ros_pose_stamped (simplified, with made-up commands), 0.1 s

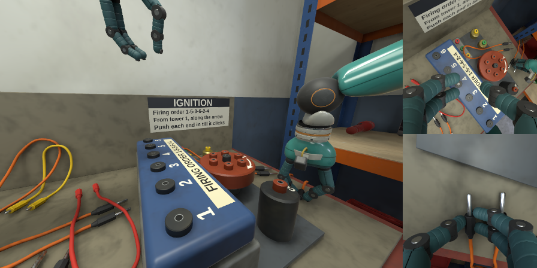R 475 -278 849, 7 -7 -100, 74 67 0, 9, tips 0 -14 145, 12 12 146, -12 13 146. L 516 81 1179, 29 -29 -91, -32 -93 19, 27, tips 0 23 146, 12 -22 147, -12 -22 147. Base. Head -4 13. Camera 201 -7 1072, 97 -7 -23, -7 -100 0
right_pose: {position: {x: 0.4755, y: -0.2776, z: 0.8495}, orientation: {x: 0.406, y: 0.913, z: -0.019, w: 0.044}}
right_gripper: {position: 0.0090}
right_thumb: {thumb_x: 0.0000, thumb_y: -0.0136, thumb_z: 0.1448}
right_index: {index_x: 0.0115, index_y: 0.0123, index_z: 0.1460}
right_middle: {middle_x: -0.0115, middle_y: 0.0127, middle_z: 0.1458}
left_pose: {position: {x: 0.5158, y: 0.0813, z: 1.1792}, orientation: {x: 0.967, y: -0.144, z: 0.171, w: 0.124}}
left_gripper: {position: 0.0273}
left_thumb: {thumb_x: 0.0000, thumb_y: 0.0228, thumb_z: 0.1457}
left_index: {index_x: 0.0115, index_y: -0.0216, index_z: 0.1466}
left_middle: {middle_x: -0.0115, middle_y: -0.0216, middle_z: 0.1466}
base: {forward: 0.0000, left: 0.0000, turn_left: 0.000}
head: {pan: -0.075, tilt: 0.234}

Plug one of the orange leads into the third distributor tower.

right_pose: {position: {x: 0.4747, y: -0.2782, z: 0.8617}, orientation: {x: 0.405, y: 0.913, z: -0.020, w: 0.044}}
right_gripper: {position: 0.0000}
right_thumb: {thumb_x: 0.0000, thumb_y: -0.0024, thumb_z: 0.1402}
right_index: {index_x: 0.0115, index_y: 0.0025, index_z: 0.1427}
right_middle: {middle_x: -0.0115, middle_y: 0.0036, middle_z: 0.1424}
left_pose: {position: {x: 0.5268, y: 0.0618, z: 1.1786}, orientation: {x: 0.964, y: -0.167, z: 0.167, w: 0.124}}
left_gripper: {position: 0.0272}
left_thumb: {thumb_x: 0.0000, thumb_y: 0.0227, thumb_z: 0.1451}
left_index: {index_x: 0.0115, index_y: -0.0216, index_z: 0.1469}
left_middle: {middle_x: -0.0115, middle_y: -0.0216, middle_z: 0.1469}
